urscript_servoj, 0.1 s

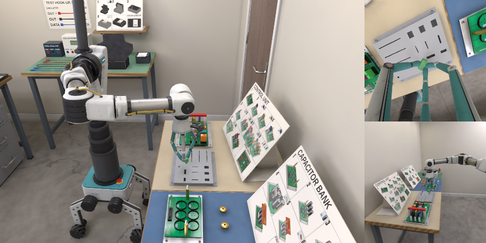R joints 109 68 -107 88 -85 86 -21, 545 -405 70, 1 0 -100, -77 -64 -1, 7, tips 0 -20 199, 5 2 199, -3 2 200. Torso joints 287. Base. Camera 651 -1330 799, -10 86 -51, 99 10 -2
servoj([1.9110, 1.1886, -1.8760, 1.5406, -1.4850, 1.4943, -0.3595])
rq_move(245)
set_thumb([0.000, -0.020, 0.199])
set_index([0.005, 0.002, 0.199])
set_middle([-0.003, 0.002, 0.200])
set_torso([0.287])
set_base([0.000, 0.000, 0.0000])

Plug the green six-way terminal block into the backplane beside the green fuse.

servoj([1.9284, 1.1625, -1.8901, 1.5864, -1.4785, 1.4839, -0.6048])
rq_move(232)
set_thumb([0.000, -0.005, 0.194])
set_index([-0.015, -0.008, 0.189])
set_middle([0.018, -0.010, 0.189])
set_base([0.000, 0.000, 0.0001])
